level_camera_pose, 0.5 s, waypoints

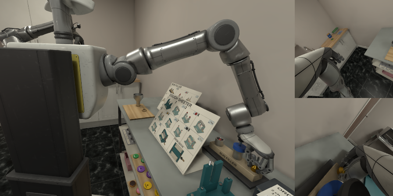R 471 421 452, 0 100 0, 51 0 -86, 17, tips 16 34 134, 26 69 135, 7 67 135, -11 44 70. L -541 -31 1129, 0 100 0, -7 0 -100, 104, tips 9 10 133, 25 -112 135, 7 -113 135, -11 -113 131. Base. Camera 491, 1 29 96, 100 -4 0
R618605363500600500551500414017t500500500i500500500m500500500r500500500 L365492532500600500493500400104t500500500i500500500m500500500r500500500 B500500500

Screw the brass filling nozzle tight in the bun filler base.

R618605363500600500477500403001t505540480i497480492m499482491r500501494
